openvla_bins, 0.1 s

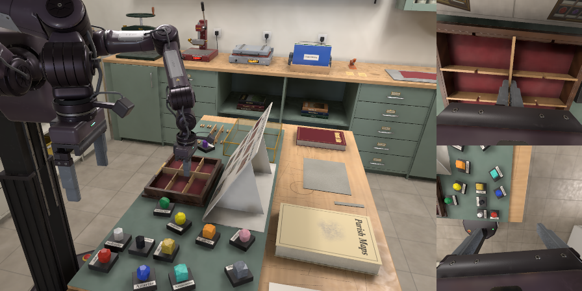R -243 57 606, -2 89 45, -9 45 -89, 110. L -113 98 1185, -2 89 45, -25 43 -87, 3. Base. Camera 673, 2 -89 -45

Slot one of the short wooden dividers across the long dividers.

128 128 128 128 128 128 255 127 130 128 128 128 128 1 128 128 128
